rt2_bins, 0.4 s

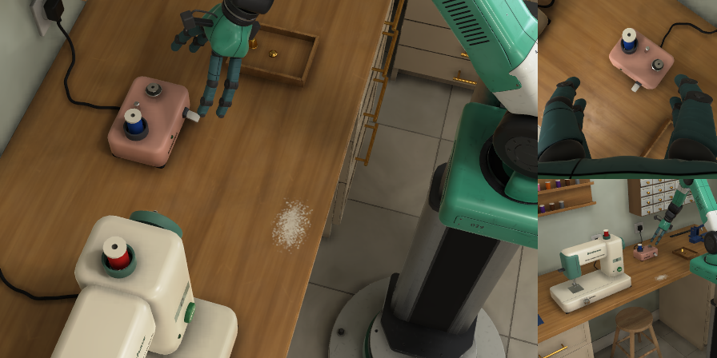R 5 -552 169, 29 -40 -87, -80 -60 0, 126, tips 18 -74 146, 18 74 147, -18 75 146, -18 -75 146. Camera 799 -199 1268, -49 -14 -86, -28 96 1

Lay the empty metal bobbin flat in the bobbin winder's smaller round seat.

1 128 128 128 128 128 128 0 128 128 128 128 128 128 128 128 128 128 128 128
